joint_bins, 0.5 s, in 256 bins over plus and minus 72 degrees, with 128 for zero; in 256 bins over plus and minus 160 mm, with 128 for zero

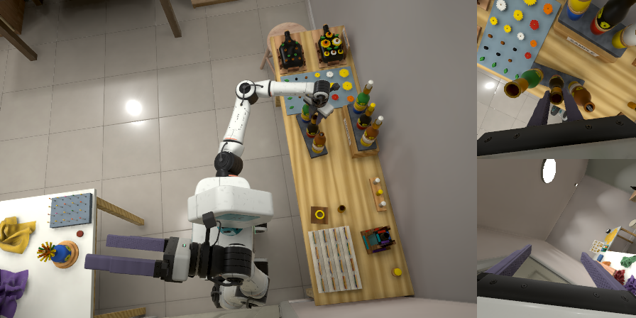R joints 156 -3 -14 31 10 69 -120, -105 -147 1023, -97 8 24, -20 36 -91, 128. L joints 114 78 -105 88 -85 99 53, 424 509 192, 0 0 -100, 69 -73 0, 31. Torso joints 310. Base. Camera 224 -209 1694, -10 33 -94, 99 0 -10

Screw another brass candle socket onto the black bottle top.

128 128 128 128 128 128 128 255 126 129 127 129 128 125 128 0 128 128 128 128
